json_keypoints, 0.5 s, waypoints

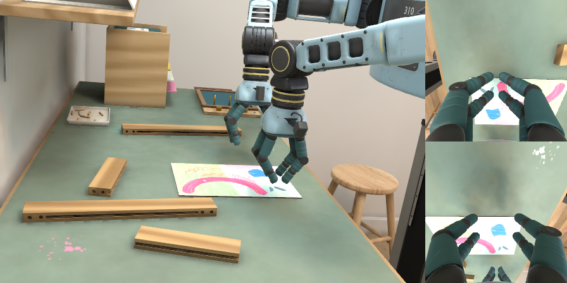R 432 9 63, -1 17 -99, -100 -5 0, 59, tips 19 -38 131, 19 38 131, -19 38 131, -19 -38 131. L 423 203 60, -1 0 -100, 100 5 -1, 8, tips 19 12 131, 19 -12 131, -19 -12 131, -19 12 131. Base. Camera 705 1049 396, -17 -94 -31, -98 14 10
{"right": {"points": [433.6, -11.4, 181.3, 471.8, 11.0, 63.0, 392.6, 7.2, 63.3], "thumb": [18.6, -37.7, 130.8], "index": [18.6, 37.8, 131.1], "middle": [-18.6, 37.8, 131.1], "ring": [-18.6, -37.8, 131.1]}, "left": {"points": [423.7, 203.1, 179.6, 436.7, 204.1, 59.5, 409.2, 202.8, 59.7], "thumb": [18.6, 11.8, 131.1], "index": [18.6, -11.9, 130.9], "middle": [-18.6, -11.7, 130.9], "ring": [-18.6, 12.1, 130.9]}, "base": [0.0, 0.0, 0.000]}

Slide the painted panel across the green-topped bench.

{"right": {"points": [431.6, -12.0, 182.9, 469.9, 10.6, 64.6, 390.6, 6.8, 64.8], "thumb": [18.6, -37.1, 131.0], "index": [18.6, 38.1, 131.1], "middle": [-18.6, 38.2, 131.1], "ring": [-18.6, -38.2, 131.1]}, "left": {"points": [421.5, 202.6, 180.9, 434.7, 203.7, 60.9, 407.3, 202.4, 61.0], "thumb": [18.6, 12.1, 130.6], "index": [18.6, -11.7, 130.9], "middle": [-18.6, -12.1, 131.1], "ring": [-18.6, 12.5, 131.0]}, "base": [54.1, 29.9, -0.011]}
